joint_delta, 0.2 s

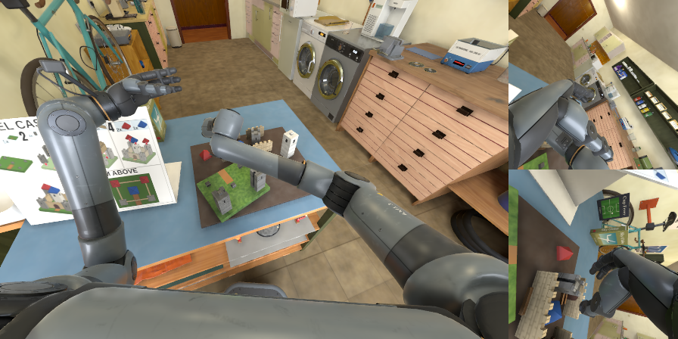R joints 59 10 -61 79 20 -55 -10, 650 173 142, 65 -16 -74, 22 98 -2, 57, tips 17 10 123, 27 83 125, 6 84 125, -13 40 66. L joints 11 22 24 132 70 -68 78, 549 240 394, 27 -96 3, -95 -26 15, 96, tips 17 13 122, 29 -106 123, 6 -107 125, -18 -107 121. Torso joints 774. Base. Head 3 52. Camera 126 5 591, 62 4 -78, 6 -100 0

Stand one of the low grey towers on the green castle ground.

R518498492434602592402501t500500500i500500500m500500500r500500500 L500500500501500500500500 B500500500
